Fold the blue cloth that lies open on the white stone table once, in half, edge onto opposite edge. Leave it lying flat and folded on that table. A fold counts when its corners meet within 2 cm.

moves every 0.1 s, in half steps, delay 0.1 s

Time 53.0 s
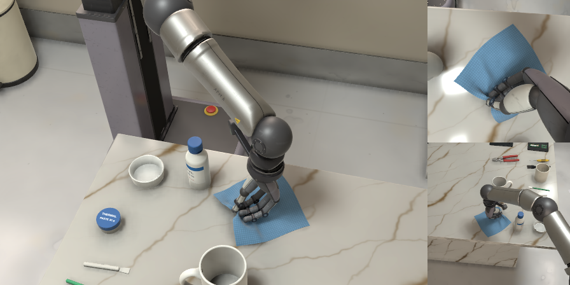C548 R498742420428565474561576522000t513532605i517544604m504542602r490547602e474667477

R508502506486500538500
R508502506488500531500
hold
R503498503495500510500
hold
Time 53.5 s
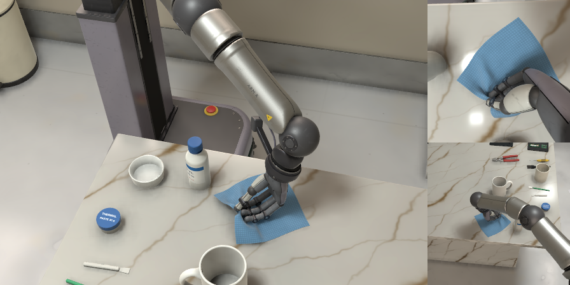C548 R499742420417548470545588516000t513532605i517544604m504542602r490547602e483670480

R499498502
hold
hold
R499498502503500495500
R498498501506500486500
R496500501509500476500
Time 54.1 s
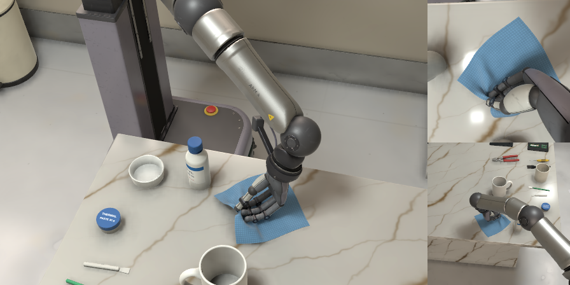C548 R499742420418549470546587517000t513532605i517544604m504542602r490547602e483670480

R496502501512500469500
R497502503512500465500
R498502501514500462500
R496502501514500462500
R496504501514500462500
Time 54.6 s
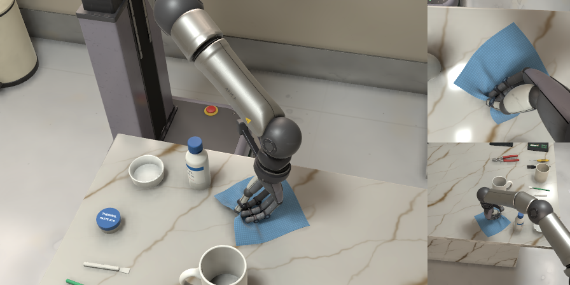C548 R499743420432569475564573524000t513532605i517544604m504542602r490547602e473667476

R499504502511500467500
R499502502508500472500
R499500502505500482500
hold
hold
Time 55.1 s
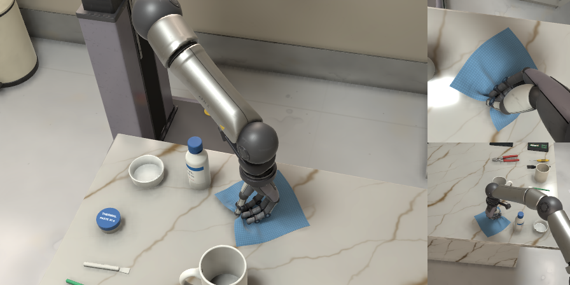C548 R499744420444581479576559527000t513532605i517544604m504542602r490547602e465667474

R501498502
hold
hold
R503498503499500504500
R508498506497500509500
R513498509495500518500
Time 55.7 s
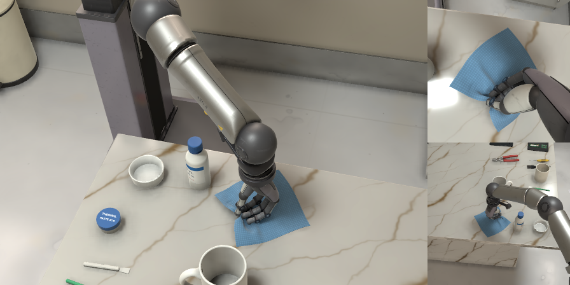C548 R500744420444580479575560527000t513532605i517544604m504542602r490547602e466667475

R517498509492500523500
R517498509492500523500
R515498508491500519500
hold
hold
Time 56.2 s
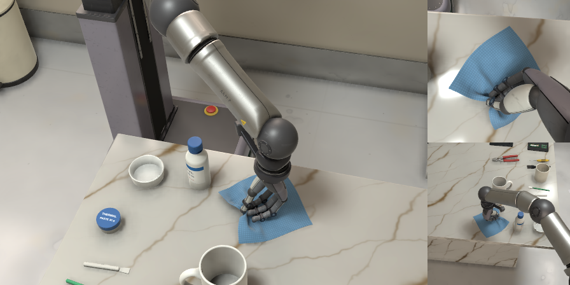C548 R502744422433570476566571524000t513532605i517544604m504542602r490547602e474667477

R503498503499500502500
R501498502
hold
hold
Rt500493500
Rt499486500
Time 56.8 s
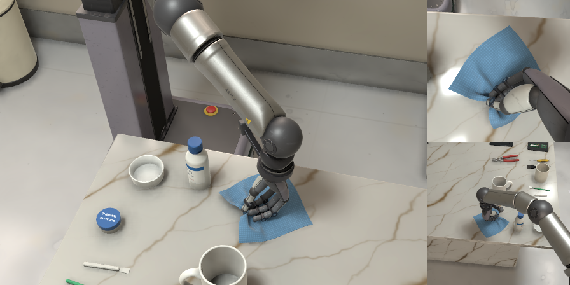C548 R503744422433570475565572524000t513532605i517544604m504542602r490547602e475667477

Rt499485500
Rt498484499
hold
hold
hold
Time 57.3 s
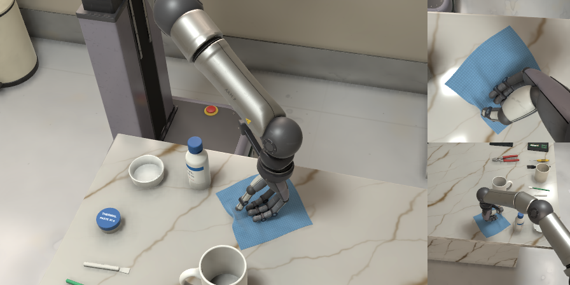C548 R503744422433570475565572524017t511512604i517543604m504542602r490547602e475667477

Rt500499500
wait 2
R498494501502500493500
R496490499506500486500
R493488498509500474500
R491488497512500465500
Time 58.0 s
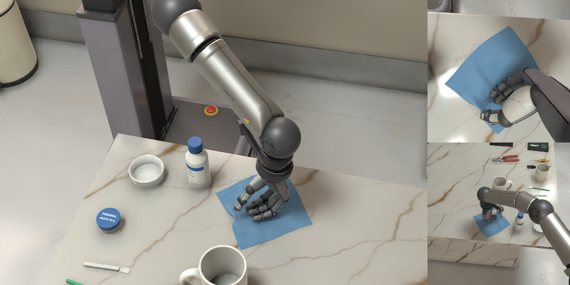C548 R503743421436573477568569525019t511511604i517543604m504542602r490547602e472667476

R489490497515500460500
R487492498516500457500
R486494496516500455500
R486498496514500456500
R487502498514500458500
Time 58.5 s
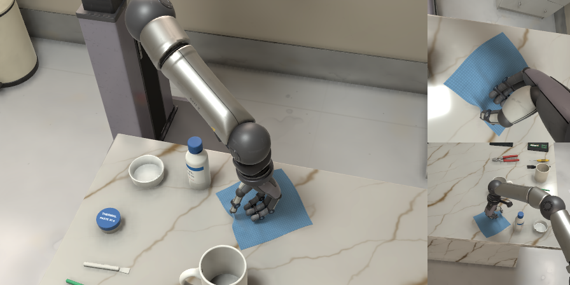C548 R501743421458589485584545531019t511511604i517543604m504542602r490547602e458669473

R489508499514500462500
R492512500510500472500
R494514500507500481500
R496510501503500489500
hold
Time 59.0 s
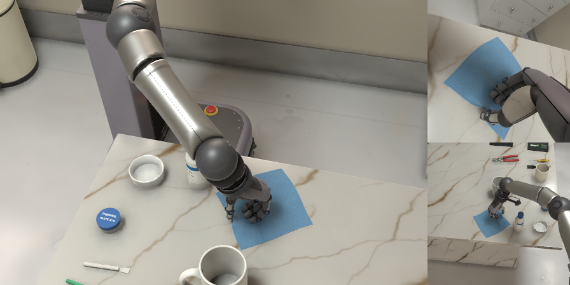C548 R500745420477597492591524534019t511511604i517543604m504542602r490547602e453674473

R499502502i500501501
Ri500501501
hold
hold
R498502501503500491500
R496502501507500483500
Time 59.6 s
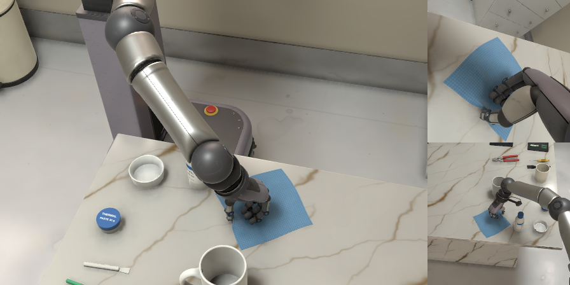C548 R500745420479598492592522534018t511511604i517542604m504542602r490547602e452674473

R496502501507500483500
hold
hold
hold
hold
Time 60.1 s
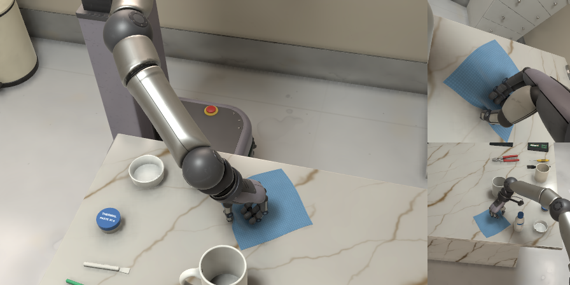C548 R500745420488599496593513534018t511511604i517541603m504542602r490547602e451676473

hold
Rt501513501
hold
Rt501514501
Rt502515499
hold
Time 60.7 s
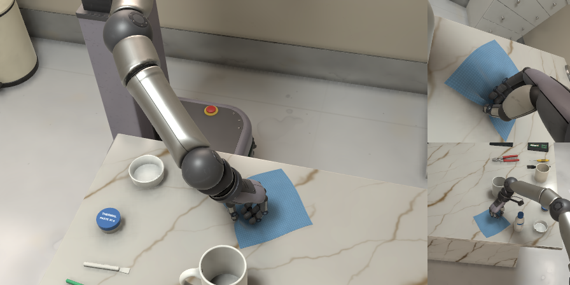C548 R500745420488599496593513534004t512524605i517541603m504542602r490547602e451676473

Rt502513498
Rt501512498
Rt501505499
Rt500502499
Rt500500499
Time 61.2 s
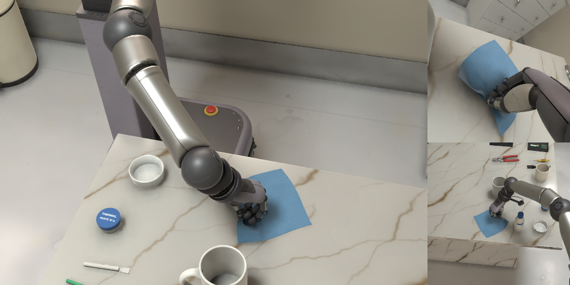C548 R500745420488599496593513534000t514533604i517542604m504542602r490547602e451676473

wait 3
R499490502t499495500i500509502m499509503r500505500
R498476501499500498500t499484500i500519501m499516503r500509499
R497470490498502492500i500522501m500513502
R494472481495502485500t500490500i500514500m500511500r500508500
R491484471494502479500t500497500i500503500r500507501
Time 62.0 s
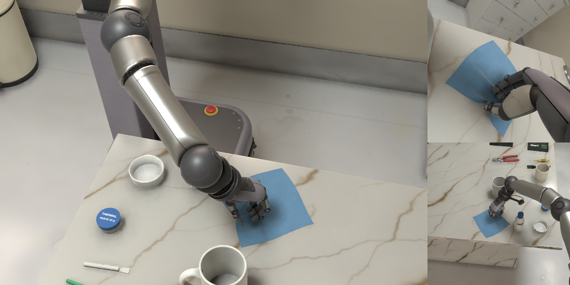C548 R500742419490599495593511534026t513520604i517561605m504556605r490555602e449675473

R490494466493502477500i500498500m500503500
R491502469495502483500
R493504477497500489500r500501500
R496504487498500492500
hold
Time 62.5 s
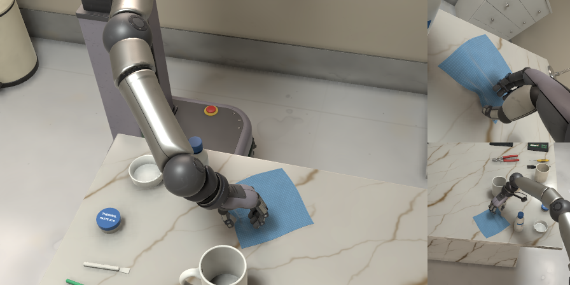C548 R498742413502600492594501533029t513518604i517561605m504560605r490561603e452678473

hold
R499498502
hold
hold
R502502506501498502500
R504504507
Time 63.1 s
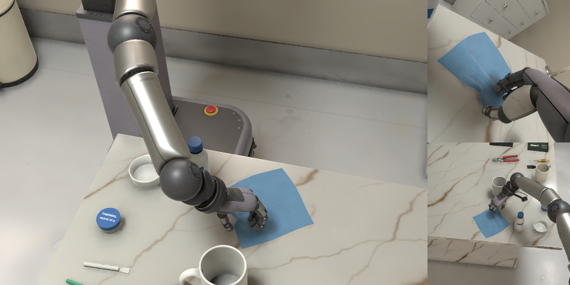C548 R498742412503600492594500533029t513518604i517561605m504560605r490561602e453678473

R507510508
R507514508498498501500
R504516507
R502516506
hold
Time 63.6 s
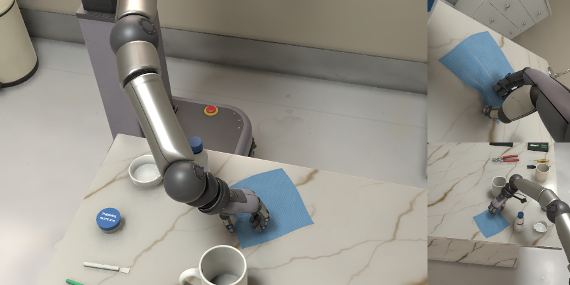C548 R499745413503600491594500534029t513518604i517560605m504560605r490561602e454679473

hold
Ri501500501
R499508502
hold
Ri501501501
Rt501507500i501502501
Rt501514500
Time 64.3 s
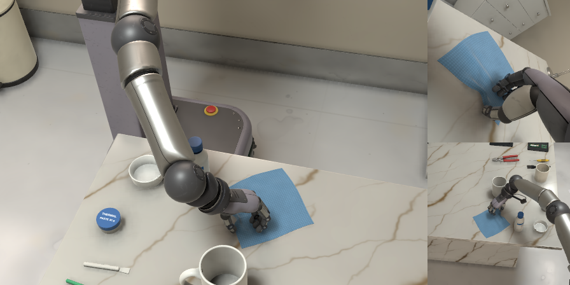C548 R500745413504600491594500534027t513520604i517558605m504560605r490561602e454679473

Rt501512500
Rt501514499
Rt502516497
Rt502518495
Rt500502499
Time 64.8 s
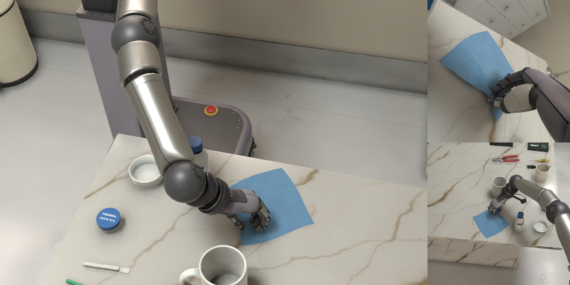C548 R500745413504600491594500534005t515541603i517559605m504560605r490561602e454679473

Rt499493502
Rt499489503
Rt500492502
hold
hold
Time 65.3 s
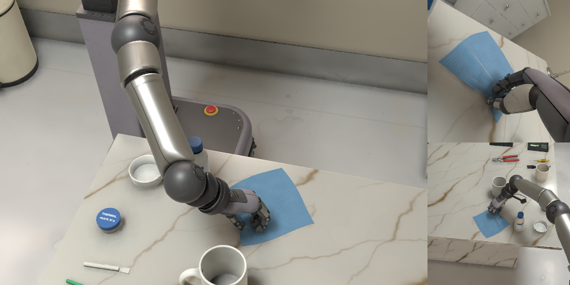C548 R500745413504600491594499534014t514533604i517559605m504560605r490561602e454679473

R499506502t499498500
R499502504t499497500
hold
Rt500499500
Rt500501500
hold
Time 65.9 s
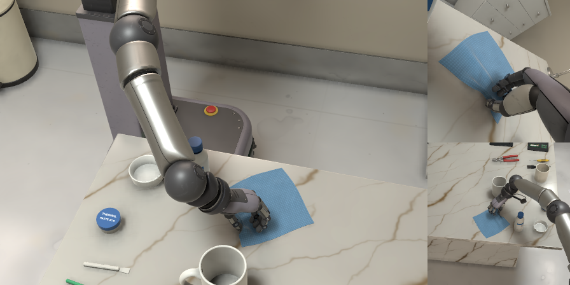C548 R500745414503600491594500534016t513531605i518559606m504560605r490561602e454679473

hold
Rt500502500i500493500m499494501r499493501
Ri501494500r499494501
Rm500493500r499493501
Rm501491499r501492499
Ri500498500m501491498r501491499
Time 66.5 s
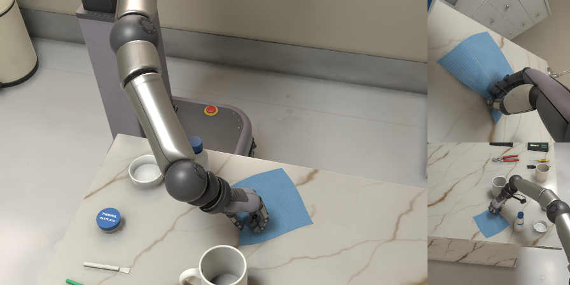C548 R500745414503600491594500534007t513533605i518554606m503552606r489552603e454678473

Ri500497500m500492498
Rr500497499
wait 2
R498502501
R498500501i500498500
R498498501499500502500i500497500
R501496502499500504500i500497500
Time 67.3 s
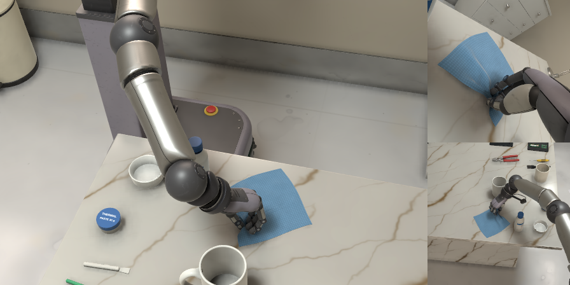C548 R500745414503600491594500534002t513533605i518552606m503544604r489546602e454678473

Ri500497500
R503494503497500505500i500497500
hold
hold
hold
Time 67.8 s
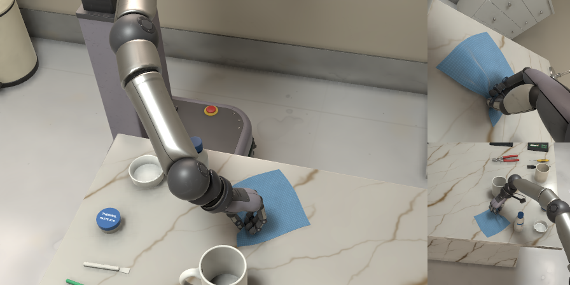C548 R500744413500600490594503534001t513533605i518548606m503544604r489546602e453678473

hold
hold
R499498504498500507500
R501496504496502514500
R504496505491502526500
R506496506489504533500
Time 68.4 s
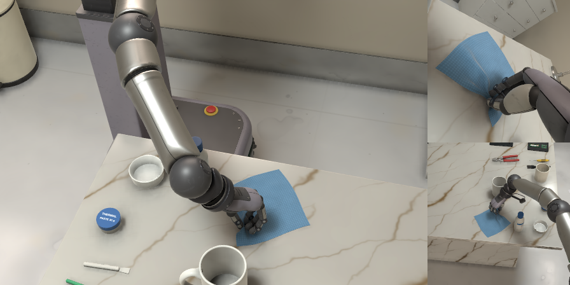C548 R500744414496599489594508534000t513533605i518547606m503544604r489546602e453676473

R508496506486504538500
R507496504484504538500
R509496503485504540500
R507496504485504540500
R510498505485504540500
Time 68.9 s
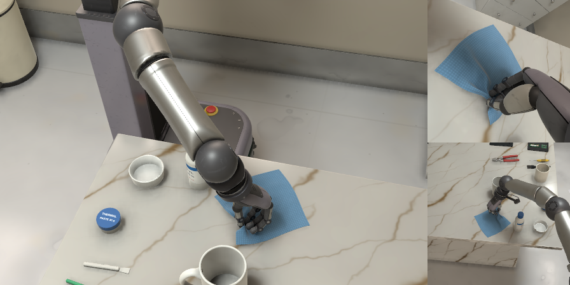C548 R501744414471594481589533530000t513533605i518547606m503544604r489546602e459671473

R511498507485504540500
R513500509485504540500
R513500509485504540500
R515500508485502540500
R514498506485502540500
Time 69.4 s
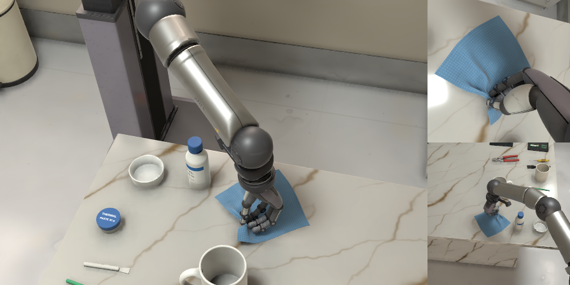C548 R502743414447580473577559523000t513533605i518547606m503544604r489546602e471668476

R514498506485504540500
R515496508484504538500
R515496508488504535500
R512496507490502528500
R508496506493502519500
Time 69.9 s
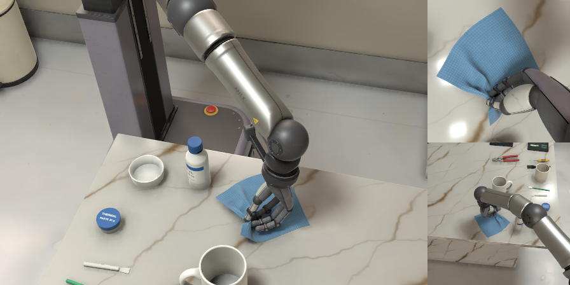C548 R504742415427561468560579515000t513533605i518547606m503544604r489546602e484672480

hold
hold
hold
hold
R497492505497492497500e479472494
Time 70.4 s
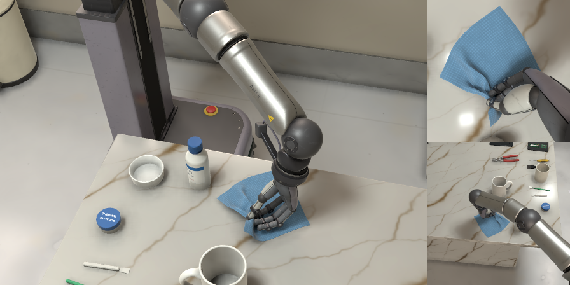C548 R505742415424556467555583512000t513533605i518547606m503544604r489546602e486673481

R494486508493484492500e459442489
R491480513489474485500
R491476517486466481500
R491478526483460480500
R494482529484458482500
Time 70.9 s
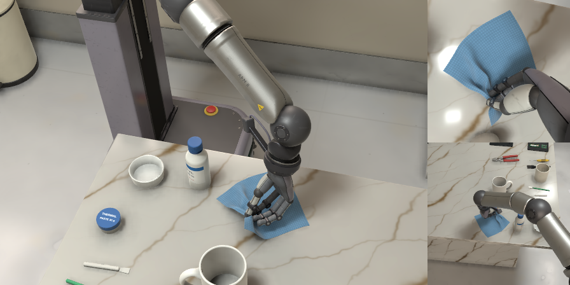C548 R504739417435559451559579516000t513533605i518547606m503544604r489546602e476658479

R495488531485464486500
R496490528488470489500
R498494520493480492500
hold
hold
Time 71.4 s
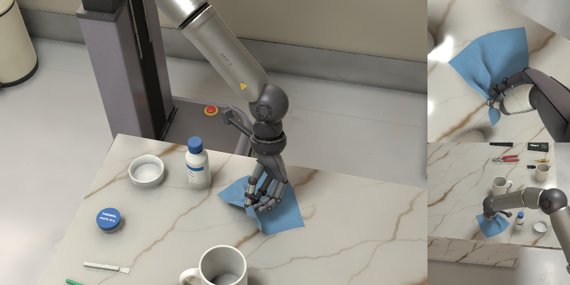C548 R504737420451559436562575522000t513533605i518547606m503544604r489546602e468649481

hold
hold
hold
R499500498502506501500
R500502494508510500500
R500504485516518499500
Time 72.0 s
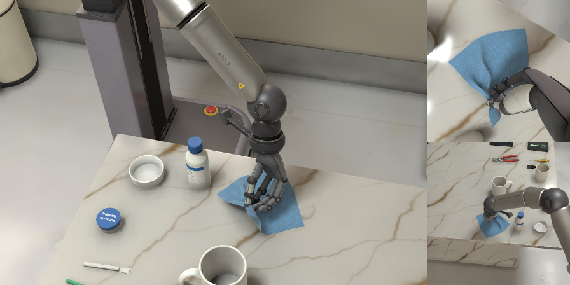C548 R504738420450560438562575522000t513533605i518547606m503544604r489546602e468650480

R499506482524522495500
R496508478527524492500
R494508479529524487500
R492508480530522481500
R490508480528520477500
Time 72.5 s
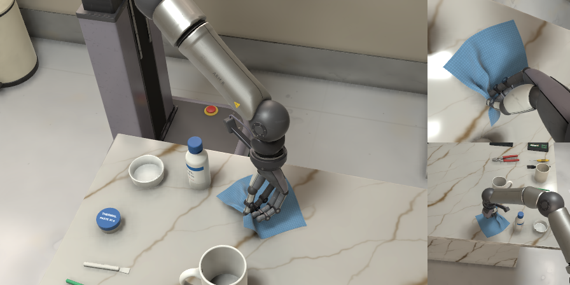C548 R503740417446572457570567525000t513533605i518547606m503544604r489546602e467660477

R488508483527518471500
R487508483524514468500
R485508486522510464500
R484506488522506462500
R484506490521502460500
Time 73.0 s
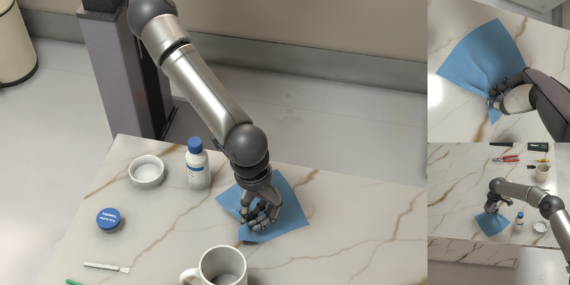C548 R501742414460588476585546528000t513533605i518547606m503544604r489546602e462669474

R485504492519500461500
R488502493517498466500
R490500495512498471500
R493500498507498481500
hold
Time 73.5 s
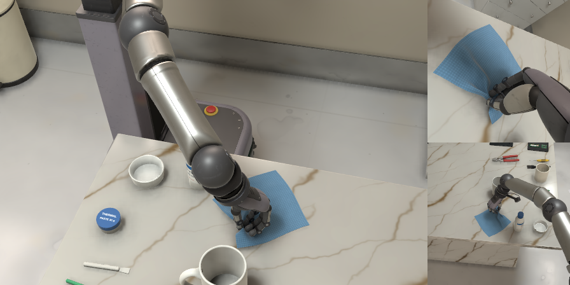C548 R500744412481597486592523532000t513533605i518547606m503544604r489546602e458675473

R498498501
hold
hold
hold
R499496502501500498500t499496500i499503499m500506502r500504500
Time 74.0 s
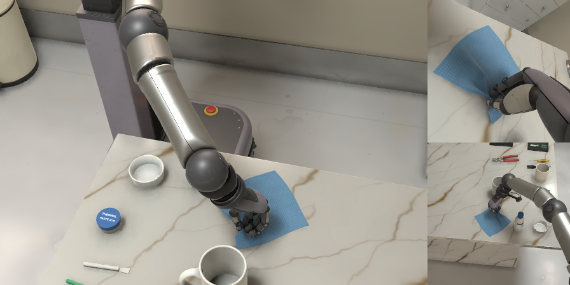C548 R500744412483598486592521532000t513533605i518547606m503544604r489546602e458675473

R499494502t499488500i499512500m500515502r500513500
R499492502501500498500t499486500i499513499m500515501
R499492502t500490500i500509500
R499490502r500504500
R499490504499502498500
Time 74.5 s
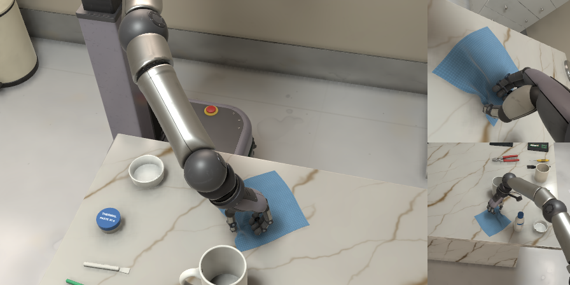C548 R500743412484598487593519533027t512519605i518560605m503560605r489559602e458675473

R499488504502506499500
R500486506502510499500r500501500
R503482510502516501500
R503478511504524501500
R504480513504532501500
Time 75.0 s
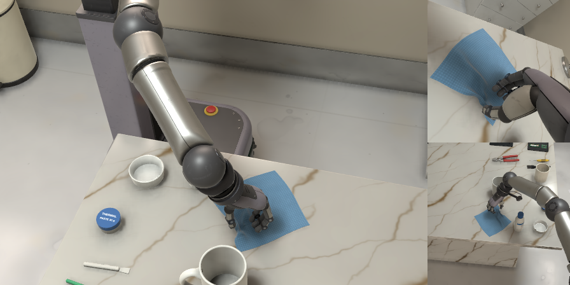C548 R500740413483598490595519526028t513519605i518560606m503560605r489561602e455673473

R505484515504540501500
R505490517505542503500
R506494519505544503500e451514502
R504496520507544502500e447532504
R504498520504544501500e449556505
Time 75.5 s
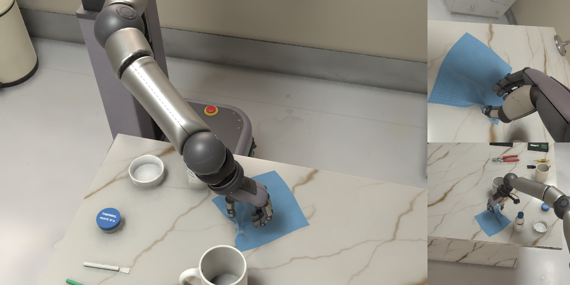C548 R500739416480598498598520499028t513519605i518560606m503560605r489561602e445674473

R505498517504538501500e454558506
R504498513502532501500e467554508
hold
R501496504500512500500
hold
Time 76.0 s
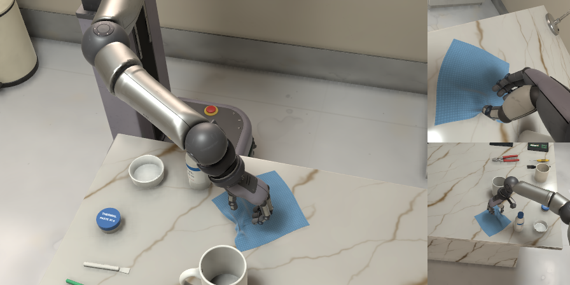C548 R501739418480598505596521481028t513519605i518560606m503560605r489561602e439683474

hold
hold
hold
R498498501498492499500t500505500i500495500m500496500r500496500
R497498497496484495500t500506500i500494500m500495500r500495500
R496500493495474491500i500494500m500495500r500495500
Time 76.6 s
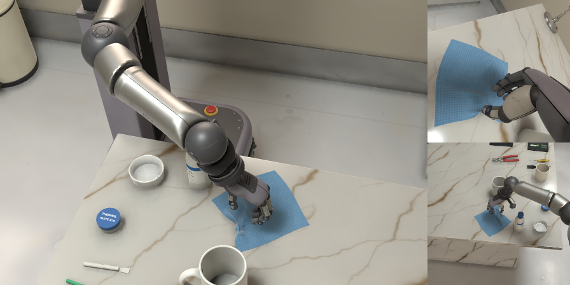C548 R501738418480598504596520481024t513521605i518557606m503558605r489559602e439683474

R497500490494466487500t500505500i500495500m500495500r500495500
R497502490495462485500t500504499i500496499m500499500r500496500
R495500489495458485500t501514496i500491498m500496499
R495502489497458482500t500504499i500498499m500499500
R497502490499458482500t501508497i500496498m500497499
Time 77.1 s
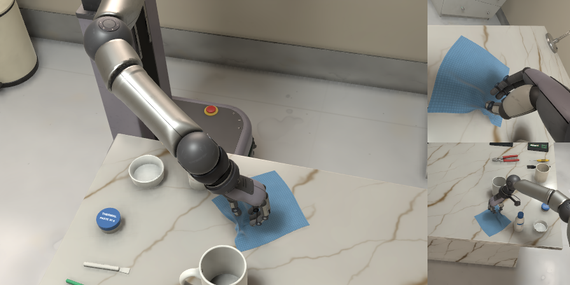C548 R500739416489599498599511504005t513532603i518548604m503552605r489552602e444677473

R500508492501458483500t499494502i500504501m500500501
R503514495501458483500
R506522498500468487500
R505528503t500497501
R503530503501490496500i500501500
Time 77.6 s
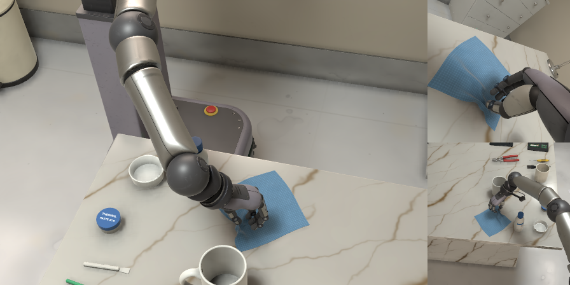C548 R500742413500600497596501529011t512528604i518551605m503552606r489552602e457678473

R499526504
R499518504
hold
R499508504500500500500
hold
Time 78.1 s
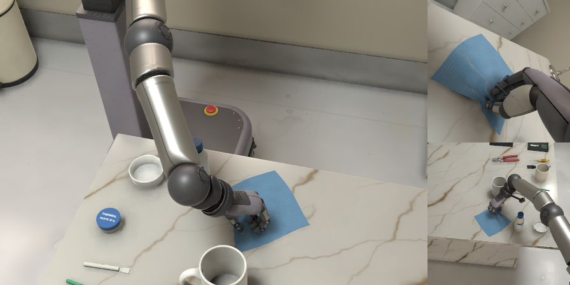C548 R501745414501600497595500532012t512527605i518551605m503552606r489552602e460682473

hold
Rm500500499
Rt501496500i500505501m500504500r500504500
Rt501485499i500515500m500513499r500509500
Rt502474499i500526499m500519500r501515501
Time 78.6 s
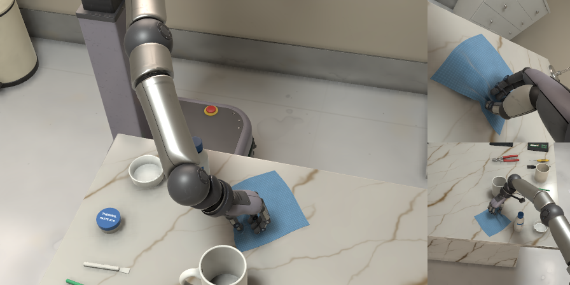C548 R501745414502600497595500532017t512525604i518553605m503556605r489556602e460682473

R499506502t502472498i499527499m500517500r500517500
Rt501475498i499525498r500511500
Rt501479498i500516498m500506500r500506499
Ri501498501m500506501
Rt499508502i501490502m500499501r500496500
